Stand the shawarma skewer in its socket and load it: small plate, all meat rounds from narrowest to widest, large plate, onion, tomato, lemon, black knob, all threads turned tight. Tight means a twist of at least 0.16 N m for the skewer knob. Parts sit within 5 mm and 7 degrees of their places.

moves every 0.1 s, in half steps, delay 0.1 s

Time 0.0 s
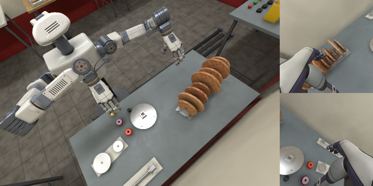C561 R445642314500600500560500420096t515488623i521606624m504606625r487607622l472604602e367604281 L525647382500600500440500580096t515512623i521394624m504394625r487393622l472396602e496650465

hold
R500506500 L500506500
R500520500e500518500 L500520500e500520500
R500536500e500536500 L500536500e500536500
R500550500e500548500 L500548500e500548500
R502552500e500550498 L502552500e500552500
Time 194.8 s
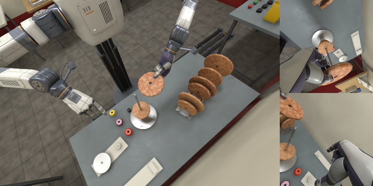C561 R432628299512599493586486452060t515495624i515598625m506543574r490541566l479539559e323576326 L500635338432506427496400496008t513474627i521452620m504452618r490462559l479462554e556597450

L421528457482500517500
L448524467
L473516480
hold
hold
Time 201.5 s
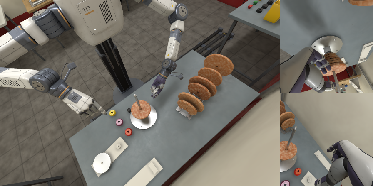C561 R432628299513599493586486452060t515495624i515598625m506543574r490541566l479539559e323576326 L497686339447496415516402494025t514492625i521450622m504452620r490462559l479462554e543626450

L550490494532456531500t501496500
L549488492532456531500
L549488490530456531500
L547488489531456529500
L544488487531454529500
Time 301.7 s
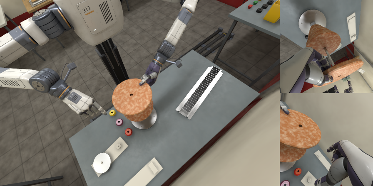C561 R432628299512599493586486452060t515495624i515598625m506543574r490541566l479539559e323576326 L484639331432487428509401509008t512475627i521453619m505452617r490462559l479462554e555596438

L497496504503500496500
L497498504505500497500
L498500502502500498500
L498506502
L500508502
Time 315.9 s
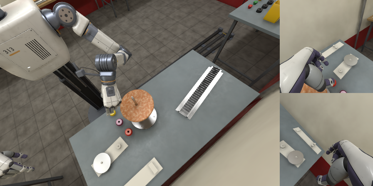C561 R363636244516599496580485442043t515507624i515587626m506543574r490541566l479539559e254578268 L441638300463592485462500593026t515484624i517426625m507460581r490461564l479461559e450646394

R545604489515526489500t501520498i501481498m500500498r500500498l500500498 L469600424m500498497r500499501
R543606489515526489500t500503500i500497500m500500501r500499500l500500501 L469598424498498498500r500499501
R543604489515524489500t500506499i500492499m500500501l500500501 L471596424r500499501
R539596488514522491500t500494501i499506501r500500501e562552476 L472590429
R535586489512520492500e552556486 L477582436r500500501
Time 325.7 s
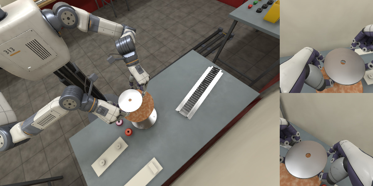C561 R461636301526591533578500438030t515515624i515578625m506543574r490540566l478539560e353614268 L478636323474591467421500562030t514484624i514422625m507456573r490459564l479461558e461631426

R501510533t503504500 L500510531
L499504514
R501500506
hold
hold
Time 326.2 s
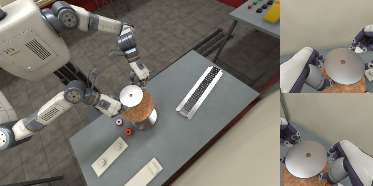C561 R461638307526591533578500438030t515515624i515578625m506543574r490540566l478539560e356613270 L478638329474591467422500562030t514484624i514421625m507456573r490459564l479461558e458629435

L498500500
R502502500t503503501 L498504500
R500508500 L498508500
R500510500 L496510497
R500510500t503504500 L496510497
R502510500 L498510500
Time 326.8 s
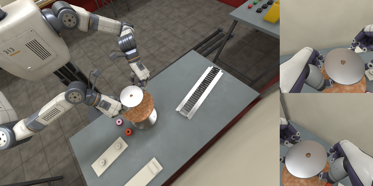C561 R461640307526591533578500438031t515515625i515578625m506543574r490540566l478539560e356613270 L478640329474591467422500562030t514484624i514421625m507456573r490459564l479461558e457630435

R502510502 L498510500
R502510502t503504499 L498510500
R500510502 L498510500
R500510502i501499500 L496512497
R500510500 L496512497
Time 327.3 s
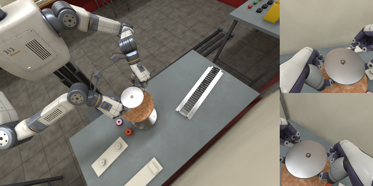C561 R462643307526591533579500438030t515515625i515578625m506543574r490540566l478539560e355615270 L478643329474591467422500562030t514484624i514421625m507456573r490459564l479461558e455631436

R500512500 L496510499
R500510502 L498508500
hold
L498502498
Ri500498500
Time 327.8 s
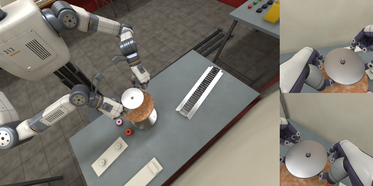C561 R462646307526591533578500438030t515516624i515579625m506543574r490540566l478539560e355616271 L478645329474591467422500562030t514484624i514421625m507456573r490459564l479461558e454632436

hold
Rt503503500
R505504503 L502504502
R511516508 L507514506
R514524513t503503500 L510524510
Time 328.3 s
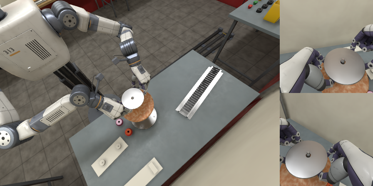C561 R462646307526591533578500438030t515515624i515578625m506543574r490540566l478539560e355616271 L478646329474591467422500562030t514484624i514421625m507456573r490459564l479461558e454632436

R516528513 L512528511
R514532513t503503500 L512532511
R510536510 L509538508
R507542507 L504542503
R502546502 L500546500
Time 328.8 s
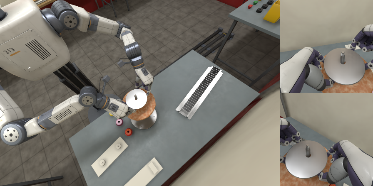C561 R465655310526591533578500438030t515515624i515578625m506543574r490540566l478539560e357619274 L482655332473591467422499562030t514484624i514421625m507456573r490459564l479461558e451633439

R500542500 L498540500
R500530500e496518511 L496532499
R500518502 L496518497
hold
hold
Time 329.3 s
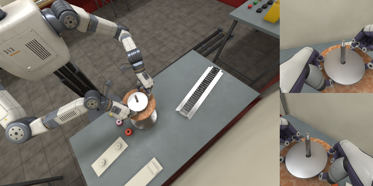C561 R465663310526591533579500438030t515515624i515578625m506543574r490540566l478539560e356623277 L482663332474591467422500562030t514484624i514421625m507456573r490459564l479461558e447635440

L498498500
hold
R500498500t503495500i501506501 Lt501500500i501501500
R495498493t503488500i501513500 L503496505t501502500i501500501r500500501l500500501
R491498486t503487500i501514500 L508496510t501504500i501497501m500500501
R486498481t502489499 L511498515t501506500i501496500r500500502l500500501
R484494480t499496500i500501500 L509498514l500500501
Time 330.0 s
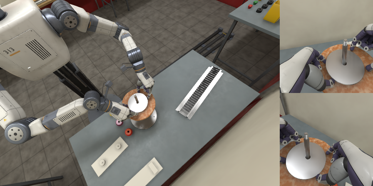C561 R464663309526591533579500438046t517505625i516590626m506543574r490540566l478539560e355623276 L482663333473591467422500562033t515485624i514420626m507456573r490459565l479461559e447635441

R481478476t497500500i499498500 L511496515
R478462469t497502501 L513488515t500501500
R474448466 L516474520
R466452466501498504500t500501500 L519460524
R450494475504496509500 L523454529
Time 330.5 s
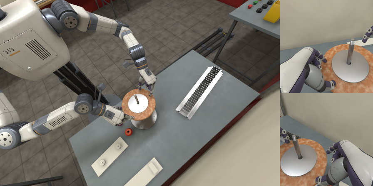C561 R459656302527591533578500438050t515502625i515591626m506543574r490540566l478539560e349620270 L486660337474591467422500562038t515490624i515417625m507456574r490459566l479461560e448632444

R435546487505494513500 L522450533503500496500
R436588505505488513500e447536497 L516442540507506487500
R443606517505484507500 L508434549511512478500
R448618524504480503500 L500428559515518468500
R450618526500478498500 L492428566518520465500
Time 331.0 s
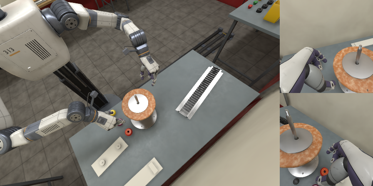C561 R444668300516591538583509445049t515503625i515591626m506543574r490540566l478539560e338624266 L491646346480594471424504565038t515490624i515417625m507456574r490459566l479461560e450623451

R454618525499474496500 L491432565519520467500
R456618524497470493500 L492440560516518471500
R463616519498470491500 L495454546513514476500
R470612516496472489500 L497468534510510484500
R481588510498478491500 L499482516506506491500
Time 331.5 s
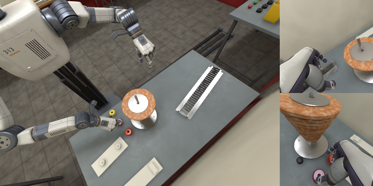C561 R432699307510591540594505466049t515503625i515591626m506543574r490540566l478539560e329632270 L490630362505599486438514578038t515490624i515417625m507456574r490459566l479461560e445618459

R493562507499486494500
R500532500498494498500
hold
hold
hold
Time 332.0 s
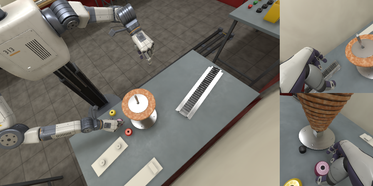C561 R430713308510591540597500477049t515503625i515591626m506543574r490540566l478539560e330634272 L490628365508599488441514580038t515490624i515417625m507456574r490459566l479461560e444617460

hold
R500516500
R500534500
R500542500
R500536500
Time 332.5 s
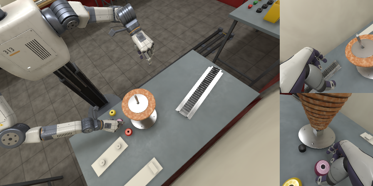C561 R430716308510591540597500476049t515503625i515591626m506543574r490540566l478539560e331635273 L490628365508599488441514580038t515490624i515417625m507456574r490459566l479461560e444617460

R500534500 L500500502
R500530500
R500520500
hold
hold
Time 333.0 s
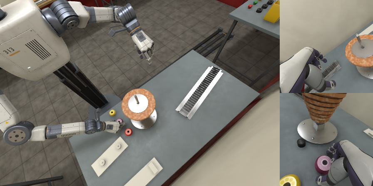C561 R430724308510591540597500477049t515503625i515591626m506543574r490540566l478539560e335637276 L490628365508599488441514580038t515490624i515417625m507456574r490459566l479461560e444617460

R500500500
hold
Rt500504500i500497500
hold
Rt500504500i500497500
Rt500504500i500496500
Rt500504500
Rt500504500i500496500
Rt500504500i500496500
Ri500496500
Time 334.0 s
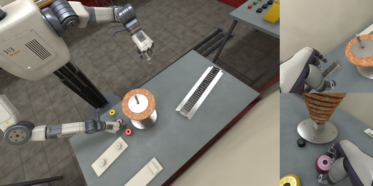C561 R430725308510591540597500477038t515510625i515584626m506543574r490540566l478539560e335637277 L490628365508599488441514580038t515490624i515417625m507456574r490459566l479461560e444617460

Rt500503500i500496500
Rt500503500i500500499
Ri500497500m500500499l501500499
Rt500504500i500495500m500500497r500500497l501500497
hold
Rt500505499i501493499m500500497r500500497
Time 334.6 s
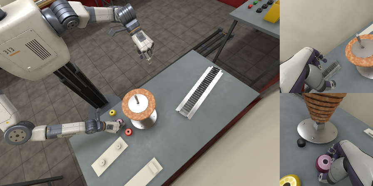C561 R430725308510591540597500477035t515513625i515581626m506543573r490540565l479539559e335637277 L490628365508599488441514580038t515490624i515417625m507456574r490459566l479461560e444617460

Rt500506499m500500497r500500497l500500498
Rm500500497l500500498
Ri500495500m500500497r500501497l500500498
R500498500
R500486500t501506500m500501498l500501499
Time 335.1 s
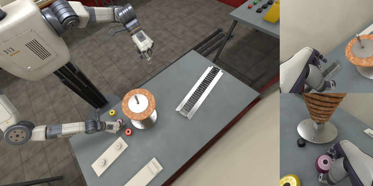C561 R430725308510591540597500477034t515512624i515580625m506543568r490540561l479540555e335637277 L490628365508599488441514580038t515490624i515417625m507456574r490459566l479461560e444617460

R500470500
R498450500
R496432499
R495404503
R494380507
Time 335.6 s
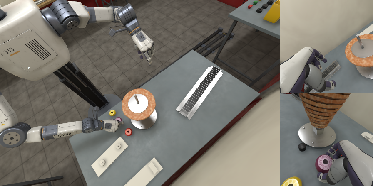C561 R430715308510591540597500476035t515513624i515581625m506544566r490541560l478540554e330635273 L490628365508599488441514580038t515490624i515417625m507456574r490459566l479461560e444617460

R498366512496504499500
R503366515492510500500
R512366519489514502500
R524366523487516501500
R538368524488518500500
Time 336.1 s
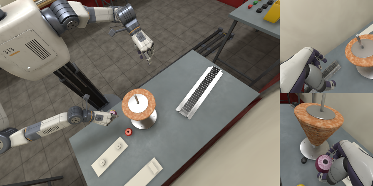C561 R430682311512593534595498470035t515513624i515581625m506544566r490541560l478540554e326628266 L489628365508599488441514580038t515490624i515417625m507456574r490459566l479461560e444617460

R548372524490518500500
R560382525492516500500
R573388523494514499500e599460523
R588398520498512500500
R598410518502510498500
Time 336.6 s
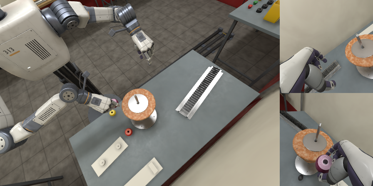C561 R444650316517596524590495457035t515513624i515581625m506544566r490541560l478540554e346620267 L490628365508599488441514580038t515490624i515417625m507456574r490459566l479461560e444617460

R607424516509508498500
R608442512513504499500e578424526
R595468505517500497500e560418515
R571492500517498497500e535438507
R537504498513498497500e516472503
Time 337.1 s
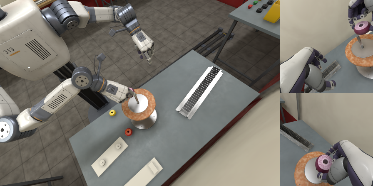C561 R470633320519593531588498452035t515513624i515581625m506544566r490541560l478540554e368603275 L490628365508599488441514580038t515490624i515417625m507456574r490459566l479461560e444617460

hold
hold
hold
hold
hold
